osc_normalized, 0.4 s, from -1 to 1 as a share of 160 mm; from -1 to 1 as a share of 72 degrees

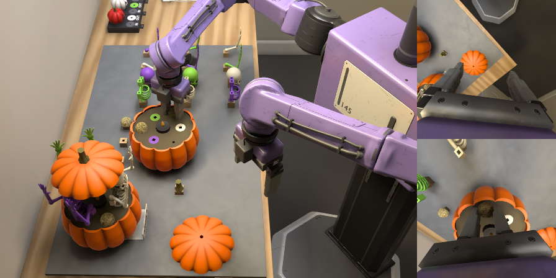R 412 -411 131, 0 0 -100, -48 88 0, 30. L 424 -23 292, 0 0 -100, 0 100 0, 94. Base. Camera 817 428 1100, -34 -55 -76, -84 54 -2

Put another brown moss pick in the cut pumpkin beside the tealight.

[0.000, 0.000, 0.000, 0.000, 0.000, 0.000, 0.04, 0.000, 0.000, 0.000, 0.000, 0.000, 0.000, -1.00, 0.000, 0.000, 0.000]
